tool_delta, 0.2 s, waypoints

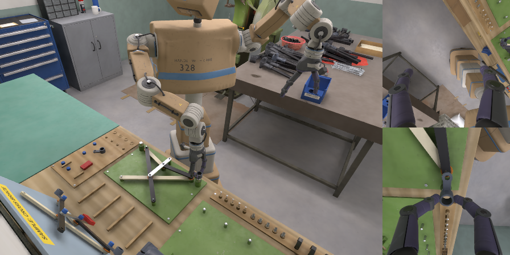R 57 816 720, 11 99 -9, 61 1 79, 24, tips 0 -20 146, 0 21 146. L 439 455 828, 0 100 0, -97 0 -24, 126, tips 0 75 146, 0 -74 147. Base. Camera 900, 2 61 79, 100 -3 0

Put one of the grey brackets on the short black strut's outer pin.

R501499500500500500485t500507498i500489497 L500500500 B500500500
